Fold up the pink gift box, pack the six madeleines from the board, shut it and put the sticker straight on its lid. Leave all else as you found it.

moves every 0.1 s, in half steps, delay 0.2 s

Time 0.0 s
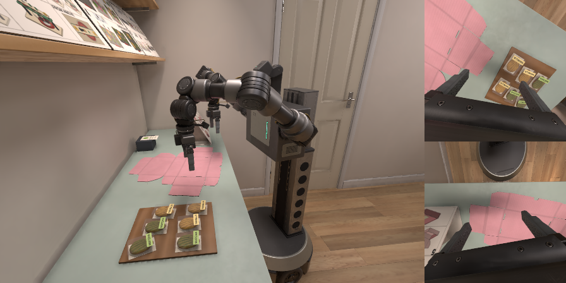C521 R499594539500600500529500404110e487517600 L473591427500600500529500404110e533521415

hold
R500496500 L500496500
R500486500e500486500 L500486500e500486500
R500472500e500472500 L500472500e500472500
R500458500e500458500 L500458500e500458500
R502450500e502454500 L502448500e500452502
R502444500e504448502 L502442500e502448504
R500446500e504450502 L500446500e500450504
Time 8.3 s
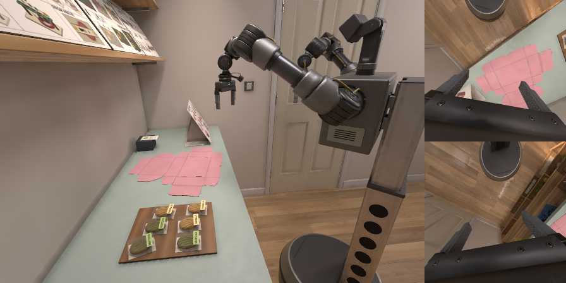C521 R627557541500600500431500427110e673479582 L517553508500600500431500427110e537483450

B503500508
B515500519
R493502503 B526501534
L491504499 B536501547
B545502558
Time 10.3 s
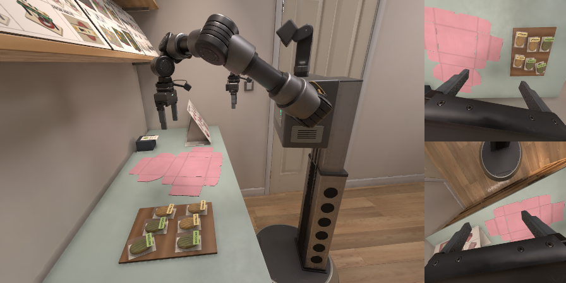C521 R529557530500600500483500401110e546480591 L456554442500600500483500401110e505483405

hold
hold
hold
L503498501
hold
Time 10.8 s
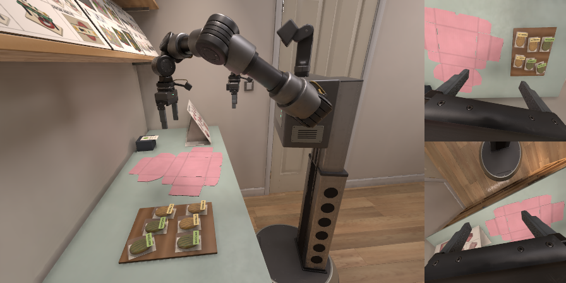C521 R529557530500600500483500401110e546479591 L456554442500600500483500401110e505483405

hold
B500500500 E501500
E516503
E542507
E567511
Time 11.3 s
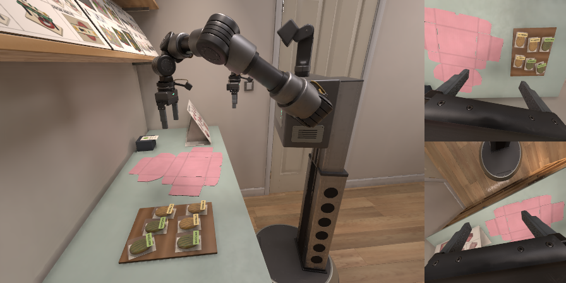C521 R530557530500600500483500401110e546479591 L456553442500600500483500401110e505483405

E575512
E559510
hold
hold
hold
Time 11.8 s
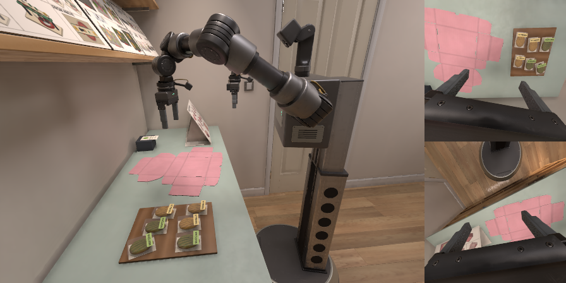C521 R530557530500600500483500401110e546479591 L456553442500600500483500401110e505483405

hold
hold
hold
R468528489500542500500e495488476 L517520513500542500491e514482497
R437556481500584500500e474496459 L533542525500584500482e520476495
R415574476500608500500e448520452 L545554530500608500500e514482493
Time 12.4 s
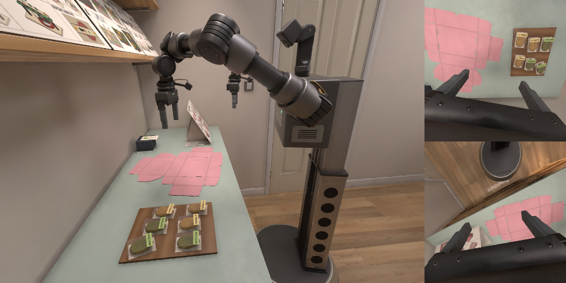C521 R530557530500600500483500401110e546479591 L456553442500600500483500401110e505483405

R413574476500610500500e434544459 L541556530500610500486e504496492
R413576476500612500500e432556461 L539556532500610500500e496506496
R413578478500612502500e436562461 L542556534500610498491e486518497
R417576478500610502500e440564461 L544552534500608498500
R417574476500610502500 L545552532502608500491
